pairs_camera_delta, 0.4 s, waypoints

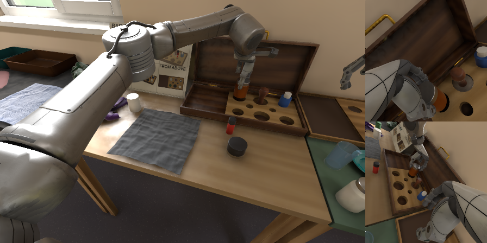R 490 -87 451, 1 75 66, -44 -59 67, 52, tips 13 16 134, 26 84 135, 7 85 136, -11 43 71. L 247 -160 677, 0 75 66, -44 59 -68, 46, tips 13 -19 134, 26 -81 136, 7 -81 135, -11 -46 60. Base. Head 17 41. Camera 430, 0 -75 -66

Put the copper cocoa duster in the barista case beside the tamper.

R: position x=+0 y=+0 z=+0 rotation rx=+0.0 ry=+0.0 rz=+0.0 grip=+1 thumb thumb_x=+0 thumb_y=+0 thumb_z=+0 index index_x=+0 index_y=+0 index_z=+0 middle middle_x=+0 middle_y=+0 middle_z=+0 ring ring_x=+0 ring_y=+0 ring_z=+0 | L: position x=+0 y=+8 z=+6 grip=-15 thumb thumb_x=+2 thumb_y=-23 thumb_z=-5 index index_x=-2 index_y=+13 index_z=-2 middle middle_x=+0 middle_y=+12 middle_z=-3 ring ring_x=+0 ring_y=+0 ring_z=+0 | base forward=+0 left=+0 turn_left=+0.0
